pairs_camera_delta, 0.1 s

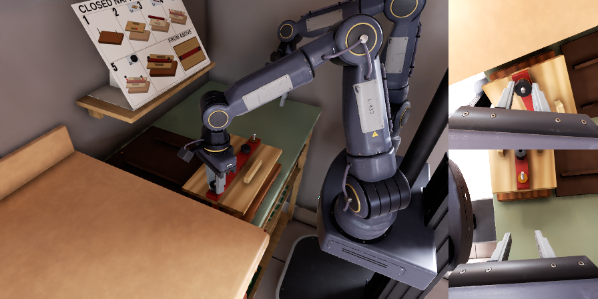R 174 -168 1029, -18 93 34, -88 -30 36, 44. L -23 91 783, -2 79 61, -58 -51 64, 31. Base. Camera 680, 1 -79 -61

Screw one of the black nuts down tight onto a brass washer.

R: position x=+0 y=+0 z=+0 | L: position x=+0 y=+0 z=+0 rotation rx=+0.0 ry=+0.0 rz=-0.1 grip=+15
